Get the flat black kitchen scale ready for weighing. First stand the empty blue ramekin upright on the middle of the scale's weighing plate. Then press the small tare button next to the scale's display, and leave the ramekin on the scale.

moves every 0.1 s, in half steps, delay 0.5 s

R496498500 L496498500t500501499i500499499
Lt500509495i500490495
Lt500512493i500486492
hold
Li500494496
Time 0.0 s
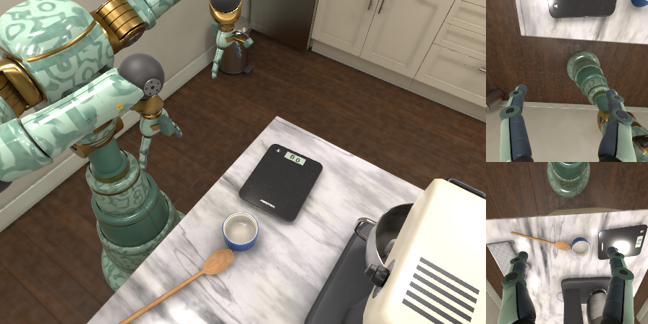C553 R460628353500600500558500582083t500451596i500549597e408596319 L489632422500600500442500418083t500550596i500451597e475600482

R497500499
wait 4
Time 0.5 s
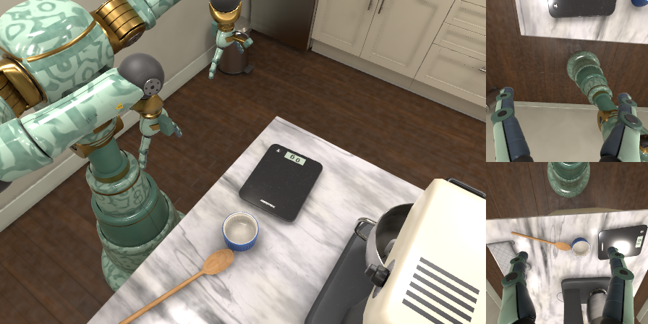C553 R460628353499600500558500582083t500451596i500549597e408596319 L489632422500600500442500418083t500561590i500438590e475600482

hold
hold
L496498500
L493496499
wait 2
L498502496
L503516477497504497500
L506532451495510494500
L506544431491512491500
L504550419489514490500
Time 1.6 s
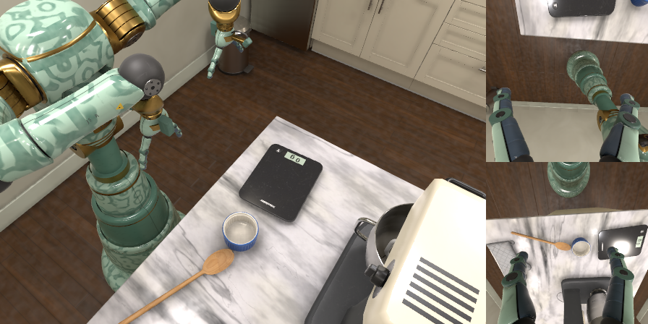C553 R460628353499600500558500582083t500451596i500549597e408596319 L489631422500600500442500418083t500562589i500438589e475600482

L503552415489516490500
L505552414489516490500
L505554414489516490500e527496426
L505554414487516491500e523500421
L505554414487516491500
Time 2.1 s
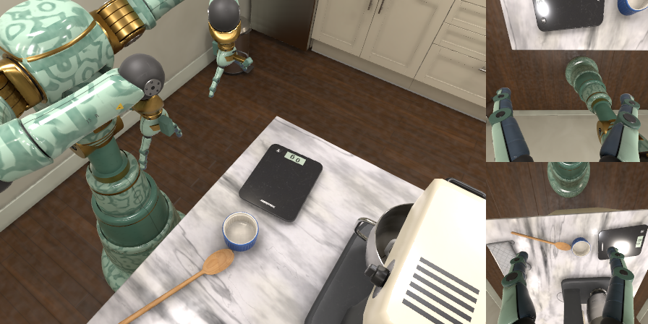C553 R460628353499600500558500582083t500450596i500549597e408596319 L491639410505600495436499423083t500562589i500437589e478598476

L505552414489516490500
L505552416489516490500
L505554416489516490500
L505554416488516488500
L504552419489516490500
